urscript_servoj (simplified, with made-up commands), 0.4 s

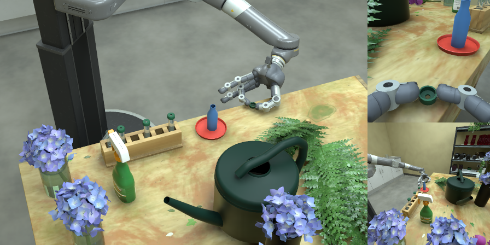R joints -36 109 -81 43 -7 97 171, 717 -104 15, -10 -95 -30, -99 12 -4, 20, tips 0 -24 158, 30 109 168, 0 19 160, -30 110 168. Torso joints 903. Camera 1114 -1486 1378, -30 64 -71, 91 42 0
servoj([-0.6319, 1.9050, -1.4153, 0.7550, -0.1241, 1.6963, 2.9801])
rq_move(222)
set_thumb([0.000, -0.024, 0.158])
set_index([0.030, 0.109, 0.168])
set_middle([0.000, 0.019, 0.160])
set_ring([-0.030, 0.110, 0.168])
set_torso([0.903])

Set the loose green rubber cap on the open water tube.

servoj([-0.5893, 1.8495, -1.3849, 0.7321, -0.0937, 1.7351, 2.9545])
rq_move(247)
set_thumb([0.000, -0.022, 0.157])
set_index([0.030, 0.110, 0.168])
set_middle([0.000, 0.015, 0.159])
set_ring([-0.030, 0.110, 0.169])
